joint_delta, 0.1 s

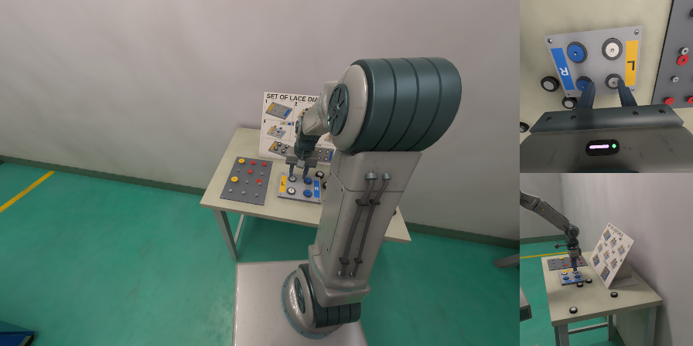R joints -4 13 -9 120 2 47 8, 464 -25 53, 0 0 -100, 23 97 0, 41. Torso joints 422. Base. Camera 2 147 582, 67 -3 -74, -4 -100 0

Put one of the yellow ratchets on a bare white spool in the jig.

R442505524491494503585500 B500500500
